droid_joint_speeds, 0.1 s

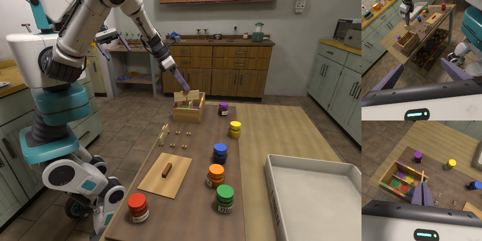R joints -27 143 21 120 -93 52 97, 506 -331 198, 47 -26 -84, -51 -86 -2, 3. L joints 58 61 -27 109 -62 87 -52, 421 181 297, 9 -75 -65, -97 7 -22, 128. Torso joints 312. Base. Camera -61 -994 503, 55 69 -48, 77 -63 -2

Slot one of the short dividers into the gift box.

[-0.70, 0.18, 0.74, -0.64, 0.21, 0.70, 0.42, 1.00, -0.01, 0.00, 0.00, 0.01, 0.00, -0.01, 0.00, 0.00, 0.003, 0.000, 0.000, 0.00]
